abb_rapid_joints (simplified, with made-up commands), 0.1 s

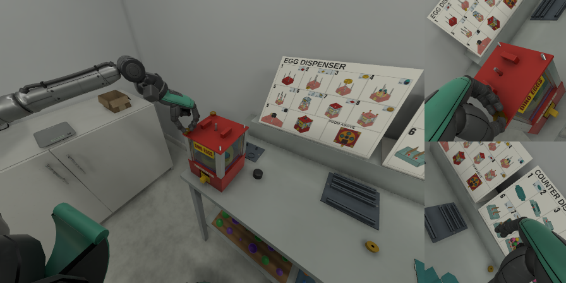R joints 161 95 -133 104 94 -75 -4, 459 -440 1086, -1 1 -100, 96 26 -1, 96, tips 15 -12 123, 24 106 124, 6 106 126, -10 41 66, -22 39 60. L joints 119 85 -104 116 98 -61 -8, 464 299 1030, 0 4 -100, -79 61 2, 11, tips 18 -36 123, 23 -60 124, 6 -63 125, -10 -41 61, -21 -40 55. Torso joints 254. Base. Head 25 34. Camera 130 36 1316, 68 35 -65, 42 -91 -5
T_ROB_R: MoveAbsJ [161.2,95.0,-133.2,104.1,93.8,-75.3,-3.7], v10, fine, tool0;
T_ROB_R: g_MoveTo 96.0;
T_ROB_R: Set_thumb [14.5,-12.2,123.0];
T_ROB_R: Set_index [23.7,106.0,124.2];
T_ROB_R: Set_middle [6.2,106.1,125.6];
T_ROB_R: Set_ring [-9.8,40.6,66.2];
T_ROB_R: Set_little [-21.7,39.2,59.8];
T_ROB_L: MoveAbsJ [118.8,84.9,-103.8,115.7,98.2,-61.0,-7.5], v10, fine, tool0;
T_ROB_L: g_MoveTo 10.8;
T_ROB_L: Set_thumb [17.6,-36.1,123.0];
T_ROB_L: Set_index [23.1,-60.4,124.1];
T_ROB_L: Set_middle [5.7,-63.4,124.7];
T_ROB_L: Set_ring [-9.6,-40.7,60.5];
T_ROB_L: Set_little [-21.5,-39.9,55.1];
Set_torso [253.6];
Set_base [0.0,0.0,0.0];
Set_head [24.8,34.3];

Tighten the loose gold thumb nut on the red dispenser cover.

T_ROB_R: MoveAbsJ [161.1,94.8,-133.1,103.9,94.0,-75.2,-3.7], v10, fine, tool0;
T_ROB_R: g_MoveTo 95.6;
T_ROB_R: Set_thumb [14.6,-12.3,123.2];
T_ROB_R: Set_index [24.0,106.4,123.8];
T_ROB_R: Set_middle [6.2,106.3,125.6];
T_ROB_R: Set_ring [-9.9,40.7,65.5];
T_ROB_R: Set_little [-21.5,39.2,59.9];
T_ROB_L: MoveAbsJ [119.7,79.0,-107.2,103.8,118.9,-67.3,-44.1], v500, fine, tool0;
T_ROB_L: g_MoveTo 0.0;
T_ROB_L: Set_thumb [15.6,-40.1,122.0];
T_ROB_L: Set_index [23.1,-59.1,124.0];
T_ROB_L: Set_middle [5.7,-59.8,123.9];
T_ROB_L: Set_ring [-9.6,-41.6,58.8];
T_ROB_L: Set_little [-21.3,-40.6,54.3];
Set_base [0.0,0.1,0.0];
Set_head [24.7,34.3];
